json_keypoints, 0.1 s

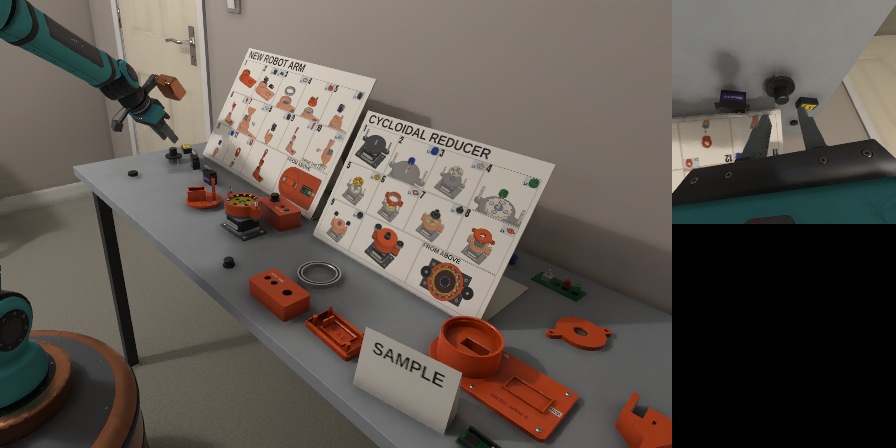R 714 114 80, 60 -10 -80, 15 99 0, 38. Camera -304 -900 508, 81 36 -45, 43 -90 5
{"arm": {"points": [642.6, 125.9, 175.9, 709.8, 85.9, 80.4, 718.6, 142.9, 80.2]}}

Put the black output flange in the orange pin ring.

{"arm": {"points": [649.9, 124.6, 153.2, 717.5, 85.2, 57.8, 726.4, 142.3, 57.9]}}
